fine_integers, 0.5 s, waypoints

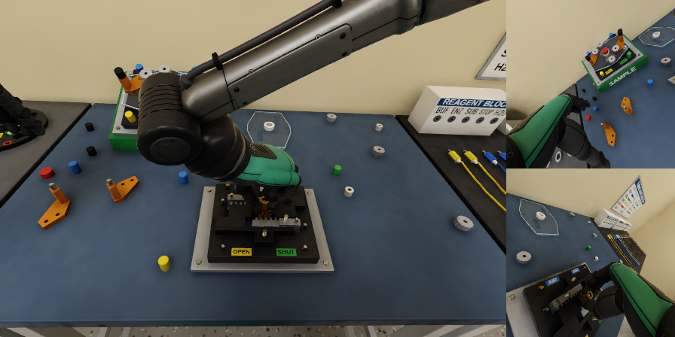R 410 -122 72, -2 -8 -100, 27 -96 8, 7, tips 14 36 124, 24 58 125, 6 58 126, -10 42 56, -22 41 51. L 497 206 154, 0 0 -100, -99 17 0, 96, tips 15 12 123, 21 -106 124, 4 -106 125, -13 -107 122, -28 -104 102. Base. Head -16 32. Camera 176 -24 380, 69 -23 -69, -26 -96 6
41045,-12210,7233,30330,4087,-504,734,1438,3591,12443,2365,5836,12473,572,5814,12552,-1044,4240,5615,-2187,4139,5118,49674,20558,15381,-20267,23988,-16,9600,1503,1211,12304,2111,-10567,12423,391,-10639,12545,-1255,-10691,12154,-2814,-10438,10222,0,0,0,-2728,5575

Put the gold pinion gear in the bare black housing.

41087,-12194,7424,30149,5201,-463,0,1470,4849,12037,2233,5225,12261,547,5163,12230,-1067,4250,5613,-2110,4054,5185,49662,20545,15408,-20267,23985,-12,9600,1504,1198,12309,2111,-10565,12424,388,-10628,12545,-1255,-10691,12154,-2814,-10436,10223,-1,-5,0,-2755,5563
